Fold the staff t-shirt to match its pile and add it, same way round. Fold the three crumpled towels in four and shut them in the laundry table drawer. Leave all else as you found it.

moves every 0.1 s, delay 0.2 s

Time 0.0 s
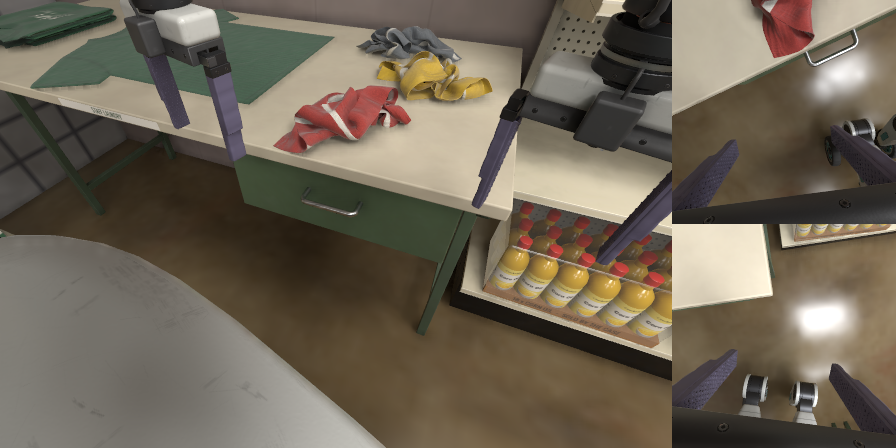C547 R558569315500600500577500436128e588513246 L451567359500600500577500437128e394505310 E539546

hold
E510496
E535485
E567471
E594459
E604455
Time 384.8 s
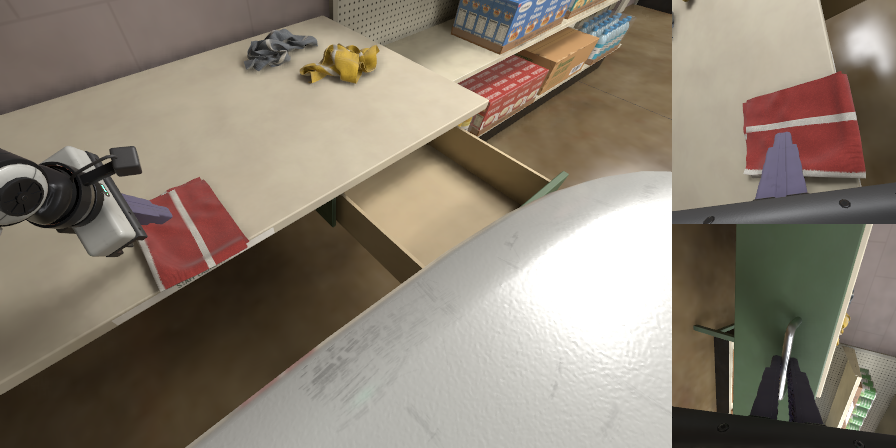C552 R596645349458530586482405524010e615551301 L427605337504583555556544430000e400570232 E462552

R510498486
R510498486
R509498486
R509498486
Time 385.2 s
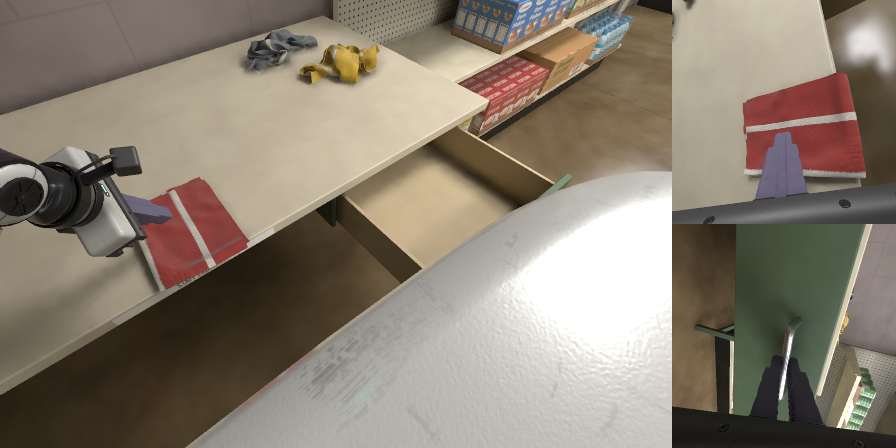C552 R597645347458530586482405524010e615551300 L427605337504583555556544430000e400570232 E462552

R509498486
R510498486
R510498485
hold
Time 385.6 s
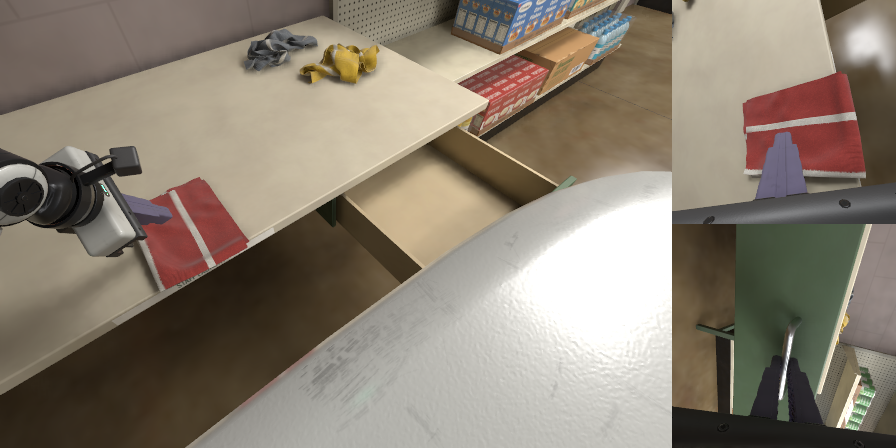C552 R599645345458530586482405524010e616551299 L427605337504583555556544430000e400570232 E462552

R507498489
hold
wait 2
R508498488
R509498486
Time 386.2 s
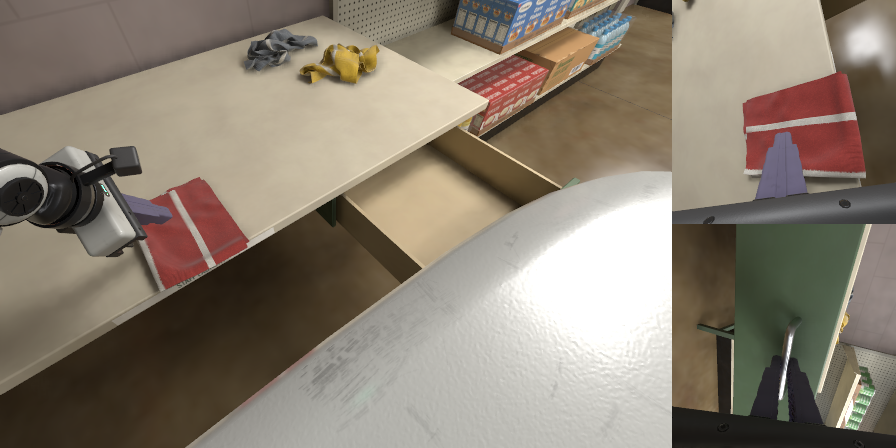C552 R600645344458529586482405524010e616552299 L427605337504583555556544430000e400570232 E462552

R510498485
R509498486
R509498486
R509498486
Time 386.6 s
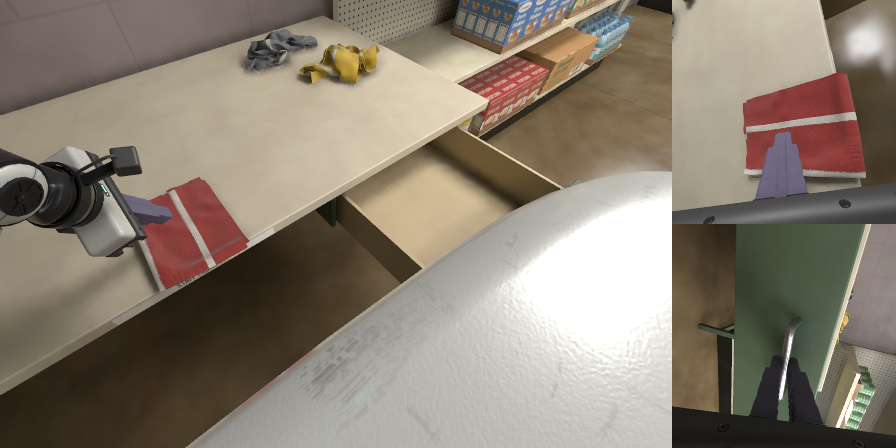C552 R601645342457529586482405524010e616552298 L427605337504583555556544430000e400570232 E462552

R510498486
R510498486
R510498486
R510498485
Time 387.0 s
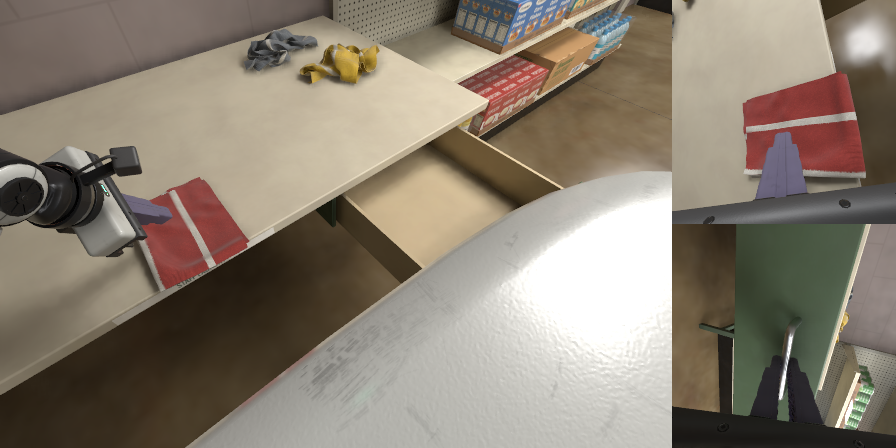C552 R603645340457529586482405524011e616553298 L427605337504583555556544430000e400570232 E462552

R511498484
R500499499500500500500
R499499500499501500500
hold
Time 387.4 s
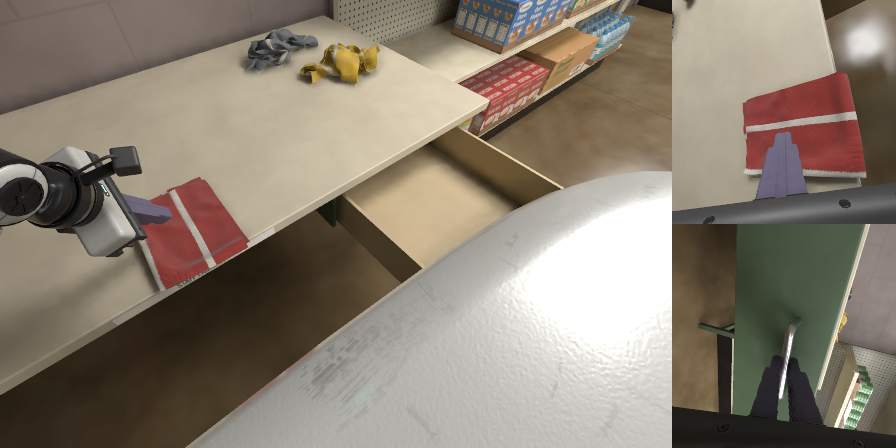C552 R603644340457529586482404523011e617553298 L427604337504583555556544430000e400570232 E462552

R500499499 L499501500
L499500499
R499499499500500501500
R499499499499500501533
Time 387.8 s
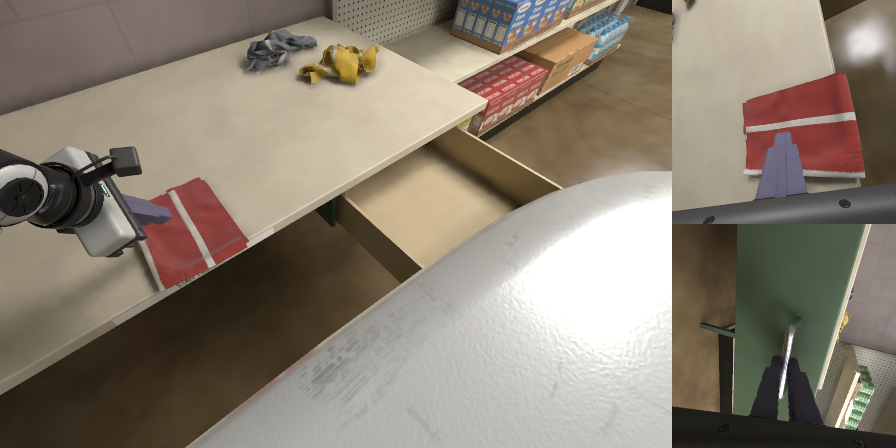C552 R603644340458530586481405524010e616552298 L427604337504583555556544430000e400570232 E462552

hold
hold
R499499499499501501500
L501500501
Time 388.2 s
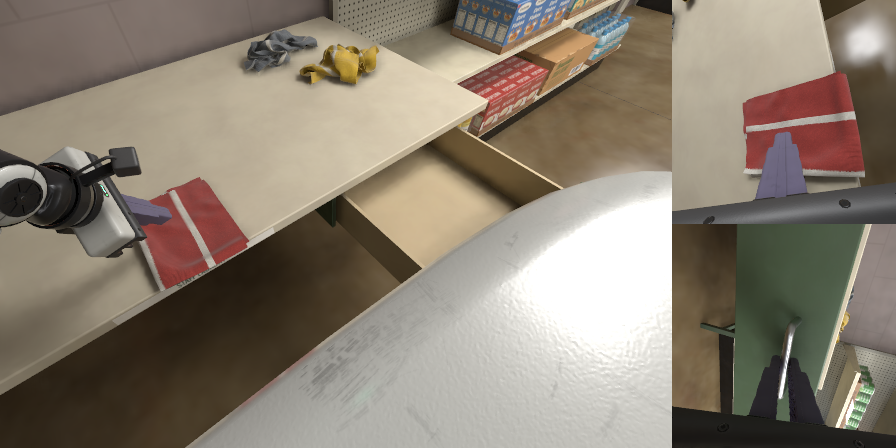C552 R602644340457530586482405524034e616552298 L427604337504583555556544430000e400570232 E462552

hold
hold
hold
hold
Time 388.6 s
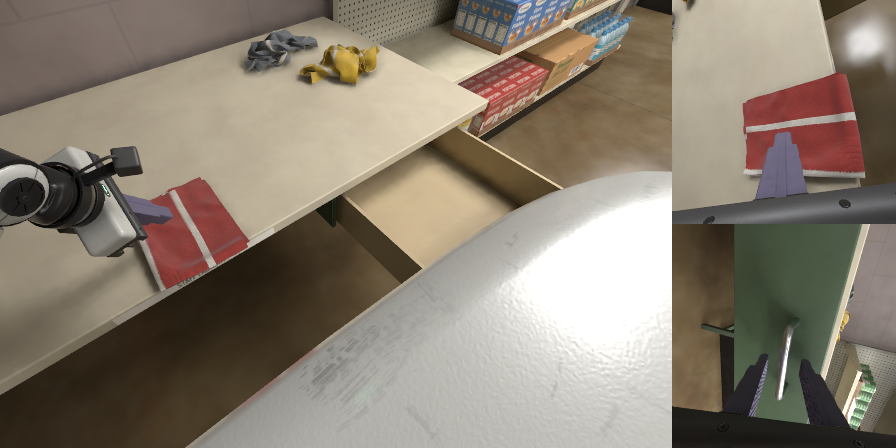C552 R602644340458530586482405525043e616552299 L428604337504583555556544430000e400570233 E462552

hold
R504497492 L500501501
R508495485 L500502502
R509494482 L500503502
R508491484 L500504502
R502478490500499501500 L500504502
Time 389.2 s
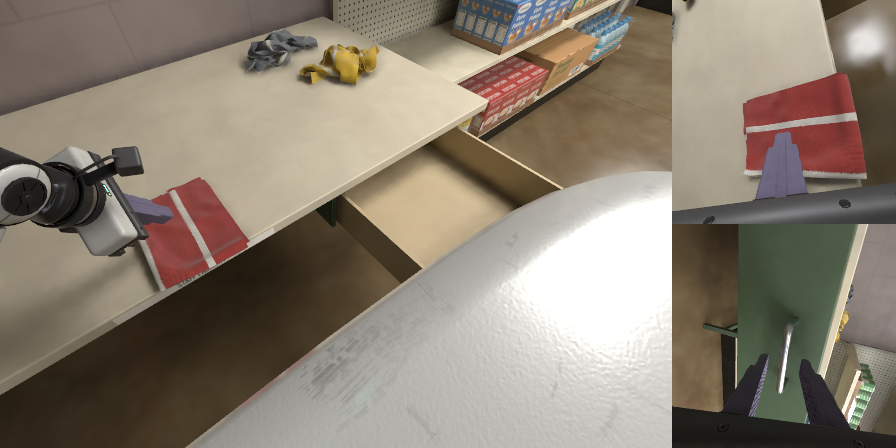C552 R605642335458530586482405525043e617551298 L427605338504583555556544430000e401570233 E462552

R496464497499499502500 L501503502
R493458500499499502500 L501503502
R493458500499499502500 L501503502
R493457500499498502500 L501503502
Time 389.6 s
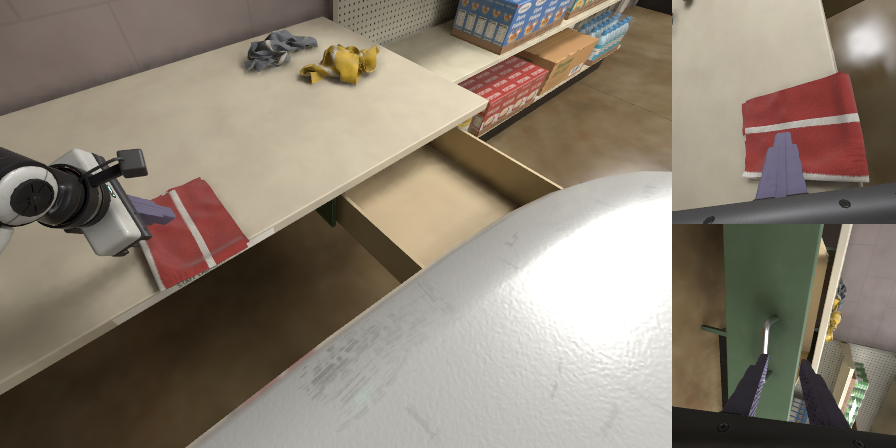C552 R604629332457531585484405526043e615542305 L428607339504583555556544430000e402571233 E462552

R491459501500498502500 L500503502
R480473508501497502500e488478514 L500504502e501501500
R467487516502496502500 L500503502
R462493519502495502500 L500503503
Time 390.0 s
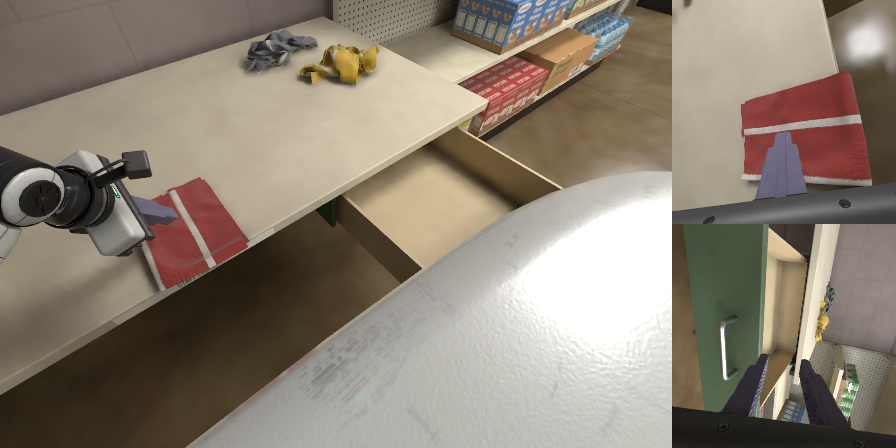C552 R599613333454531583485405527043e609530314 L428608340504583555556544430000e402571234 E462552

R462494518502495501500 L500503503
R461494519502495501500 L500503502
R461494519502495501500 L500503502
R462494518501495501500 L501503502
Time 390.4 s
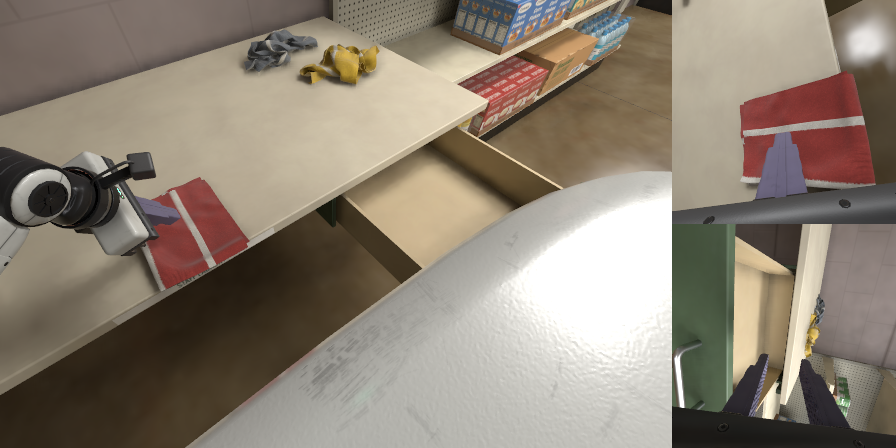C552 R582610342448528581485404523043e605524318 L428610341504583555556544430000e403571234 E462552

R462494518501495501500 L501503502
R462494518501495501500 L500503502
R462495517502495502500 L500503503
R460497510502495502500 L500503503
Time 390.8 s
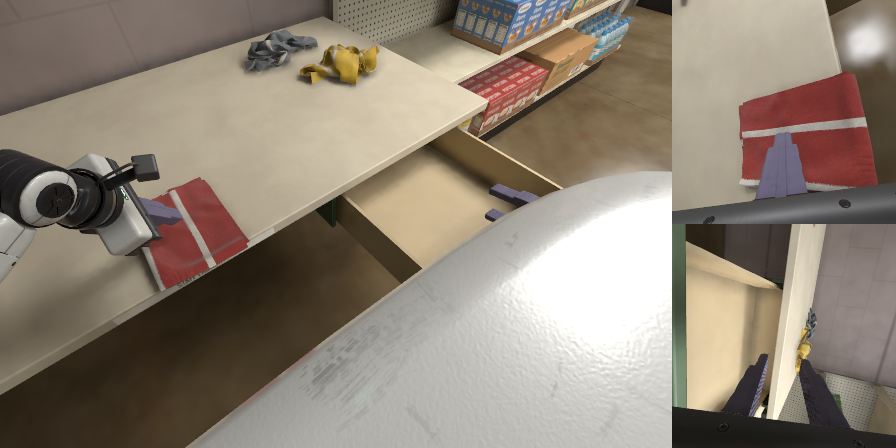C552 R565608350442525577485403520043e602519319 L428611342504583555556544430000e403572235 E462552

R457499502501495501500 L501503502
R455500498501494501500 L501503502
R455500498501494501500 L500504502
R456500498501494501500 L500503502
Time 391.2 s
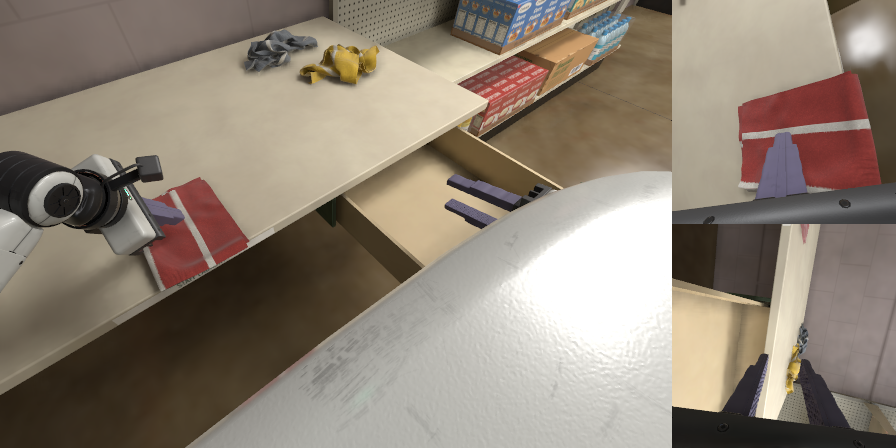C552 R546607353435522573485402516043e603520319 L428612343504583555556544430000e404572236 E462552

R455499498501494501500 L500503502
R455500497501494501500 L500503502
R456500498501494501500 L501503502
R456500498501494502500 L501503503
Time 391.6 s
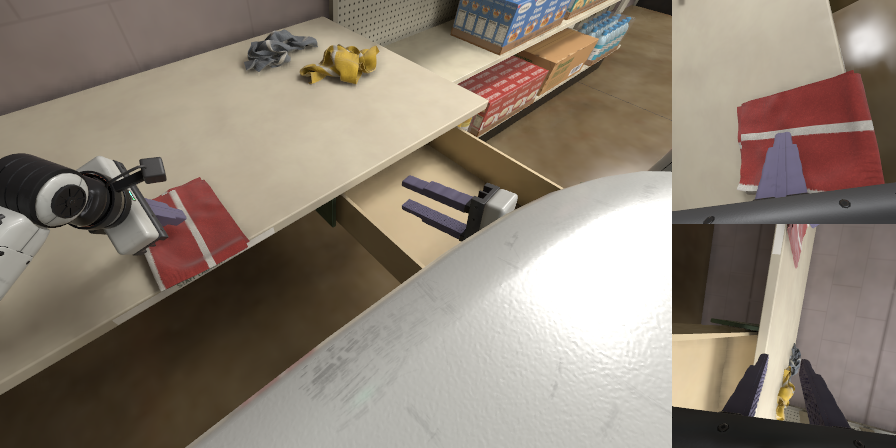C552 R526607352429519568486402513043e606527316 L428614344504583555556544430000e405572236 E462552

R456501496501495502500 L500503503
R458505488501497502500 L500503502
R461508480502499503500e508560474 L501503502
R463510476502499503500e501565469 L501503502
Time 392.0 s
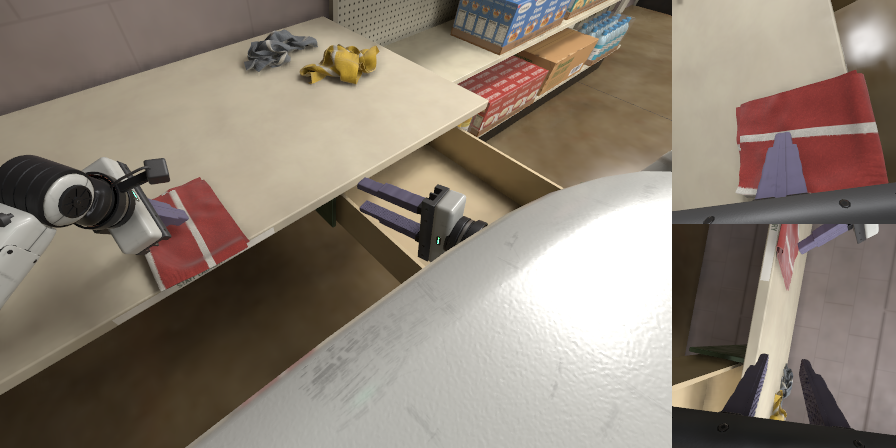C552 R509607351424516563488401510043e610538312 L428615345504583555556544430000e406572237 E462552

R463511475502499503500e494562470 L500503502
R462511475503500504500e485559473 L500504502
R461511475503500504500 L500503503
R461510475502499503500 L500503502
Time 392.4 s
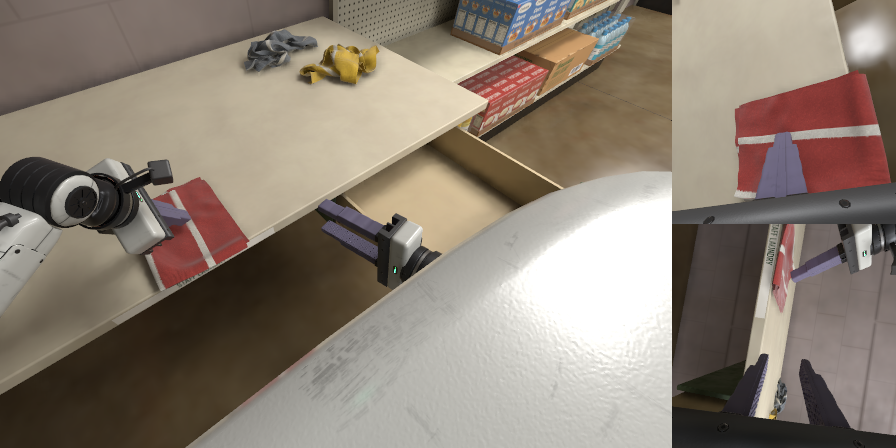C552 R490612339424509564494400506043e608571297 L429617346504583555556544430000e407573237 E462552

R462511475502499503500 L500503502
R466512476503500503500 L500503502
R470513476503500503500 L501503502
R471513476503499503500 L501502502
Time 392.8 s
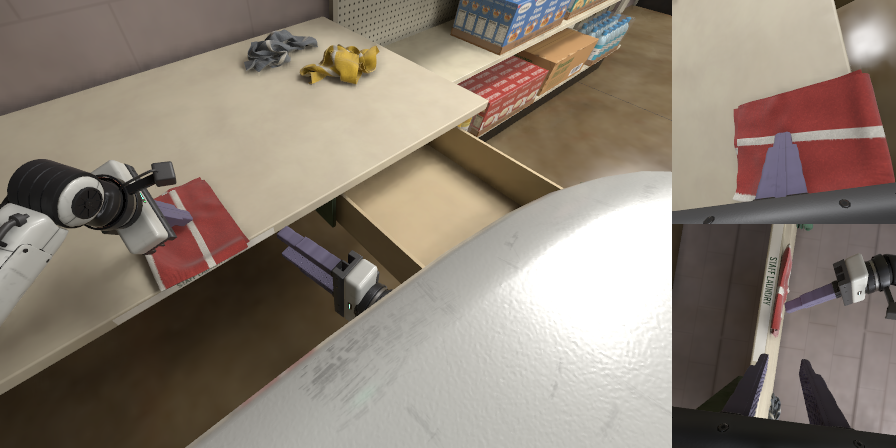C552 R473616329423502564499400501043e596591287 L429618347504583555556544430000e407573238 E462552

R471514476504499503500
R471514476504500503500
R473512478503500503500
R483507487502499502500
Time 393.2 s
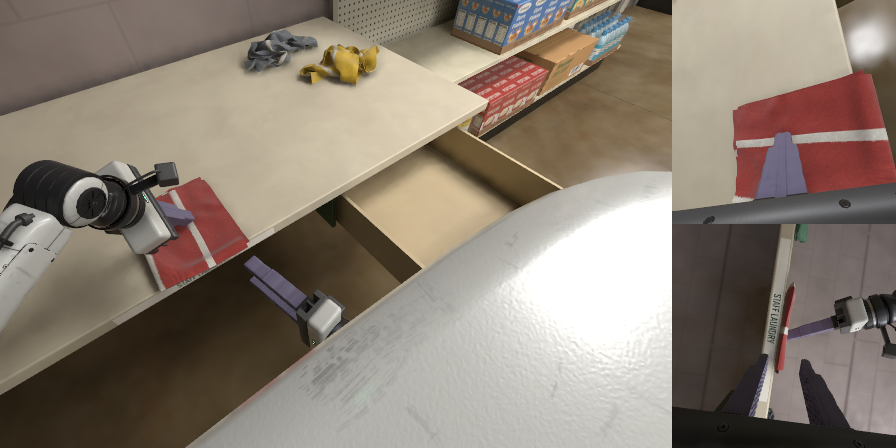C552 R460622318423494564504400495043e583602279 L429619348504583555556544430000e408573238 E462552

hold
R500501499
hold
hold
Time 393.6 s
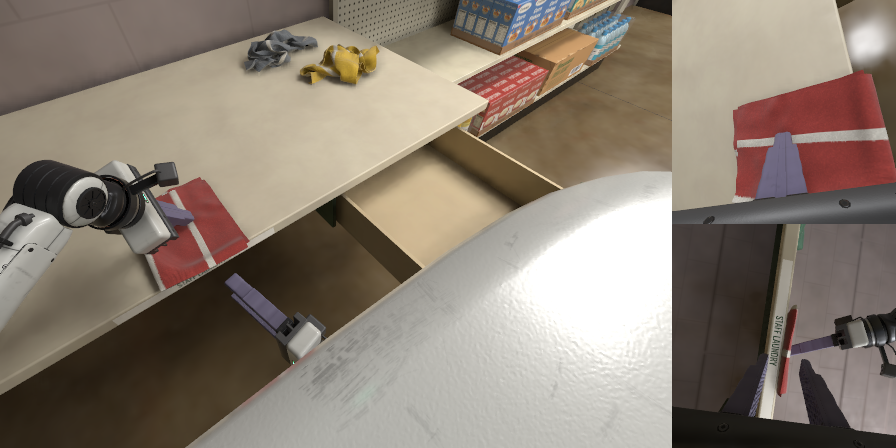C552 R456624315423491563506400493043e578604278 L429619348504583555556544430000e408573238 E462552

hold
E508498
E532491
E562482
E587475
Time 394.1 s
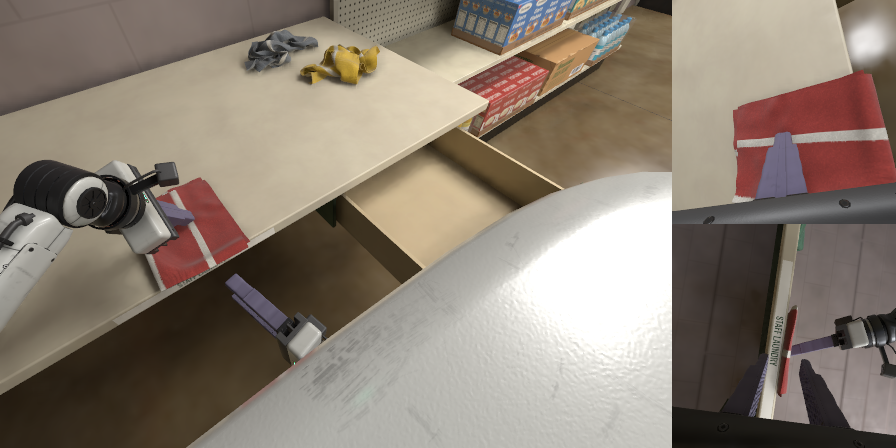C552 R457624315424491565505400493043e579604276 L431619349505583555554544429000e408573240 E463552

E593473
E578478
hold
hold
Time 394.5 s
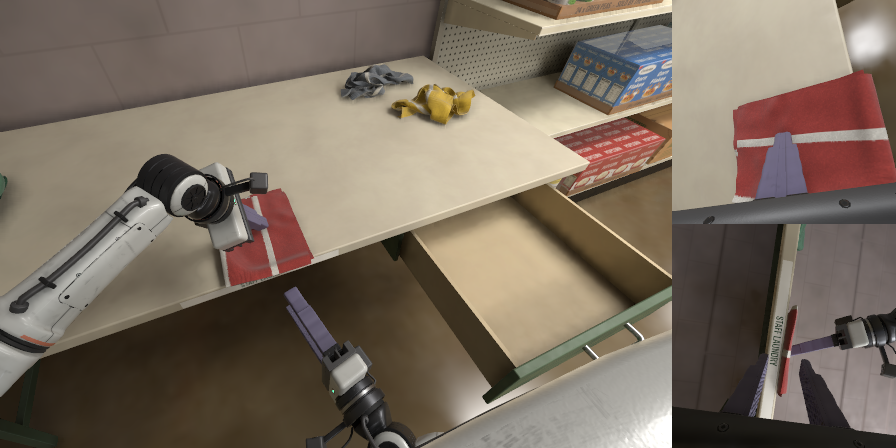C546 R489626323451491587503400492043e590606244 L476621363524583550527544414000e417575269 E483546

hold
hold
hold
hold
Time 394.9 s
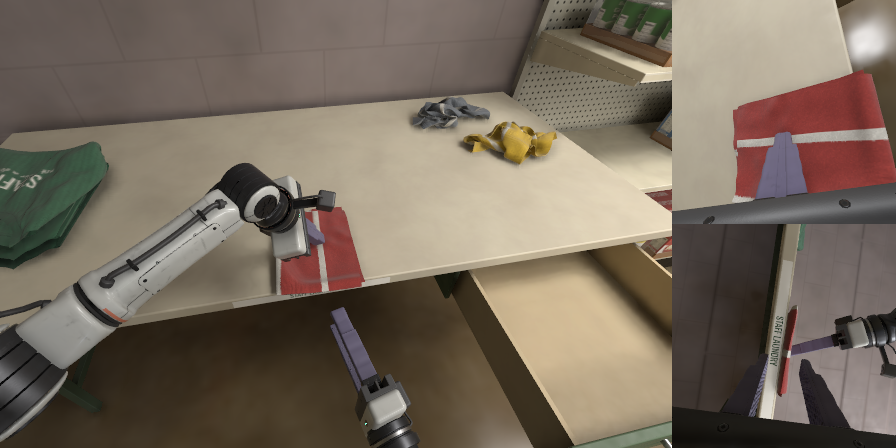C544 R500627323461491592502400491043e591607233 L492621365529583547516544412000e422576278 E490544

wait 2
L500502500
L500504500
L500505500
L500505500
L500505500
